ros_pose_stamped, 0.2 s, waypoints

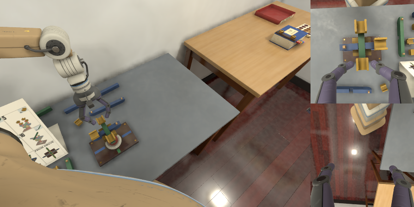R 353 -292 422, -1 0 -100, 49 87 -1, 126, tips 0 -74 146, 0 74 147. L 274 354 171, -17 -25 -95, -84 54 1, 38, tips 0 28 146, 0 -27 147. Base. Head 23 54. Camera 83 29 702, 53 22 -82, 39 -92 0
right_pose: {position: {x: 0.3531, y: -0.2924, z: 0.4222}, orientation: {x: -0.253, y: -0.967, z: 0.003, w: 0.002}}
right_gripper: {position: 0.1261}
right_thumb: {thumb_x: 0.0000, thumb_y: -0.0744, thumb_z: 0.1461}
right_index: {index_x: 0.0000, index_y: 0.0737, index_z: 0.1467}
left_pose: {position: {x: 0.2742, y: 0.3540, z: 0.1713}, orientation: {x: 0.476, y: -0.866, z: 0.069, w: 0.138}}
left_gripper: {position: 0.0383}
left_thumb: {thumb_x: 0.0000, thumb_y: 0.0278, thumb_z: 0.1458}
left_index: {index_x: 0.0000, index_y: -0.0271, index_z: 0.1468}
base: {forward: 0.0000, left: 0.0000, turn_left: 0.000}
head: {pan: 0.398, tilt: 0.951}

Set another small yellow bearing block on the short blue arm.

right_pose: {position: {x: 0.3528, y: -0.2921, z: 0.4224}, orientation: {x: -0.247, y: -0.969, z: 0.000, w: 0.002}}
left_pose: {position: {x: 0.2750, y: 0.3833, z: 0.2033}, orientation: {x: 0.422, y: -0.893, z: 0.061, w: 0.141}}
left_gripper: {position: 0.0422}
left_thumb: {thumb_x: 0.0000, thumb_y: 0.0298, thumb_z: 0.1458}
left_index: {index_x: 0.0000, index_y: -0.0291, index_z: 0.1468}
base: {forward: 0.0000, left: 0.0000, turn_left: -0.001}
head: {pan: 0.389, tilt: 0.951}
